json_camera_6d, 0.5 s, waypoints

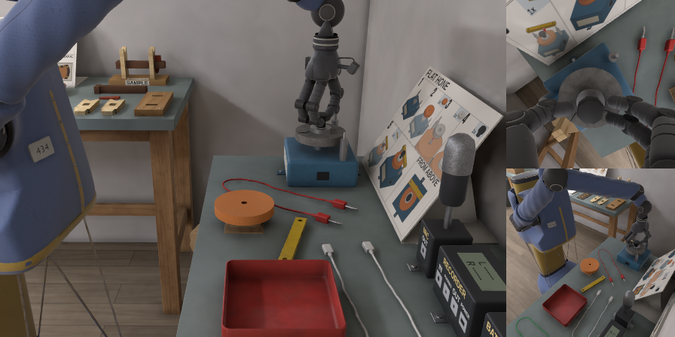R 169 -118 1289, 0 92 40, -59 32 -74, 48, tips 0 -37 159, 15 34 160, -15 35 161. Base. Camera 538, 0 -92 -39
{"arm": {"position": [0.169, -0.118, 1.289], "rotation": [0.805, 0.238, -0.544, -0.593, 0.318, -0.739], "gripper": 0.048, "thumb": [0.000, -0.037, 0.159], "index": [0.015, 0.034, 0.160], "middle": [-0.015, 0.035, 0.161]}, "base": [0.000, 0.000, 0.000]}

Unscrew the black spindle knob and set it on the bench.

{"arm": {"position": [0.169, -0.118, 1.289], "rotation": [-0.026, 0.385, -0.923, -1.000, -0.014, 0.022], "gripper": 0.049, "thumb": [0.000, -0.037, 0.159], "index": [0.015, 0.034, 0.160], "middle": [-0.015, 0.034, 0.161]}, "base": [0.000, 0.000, 0.000]}
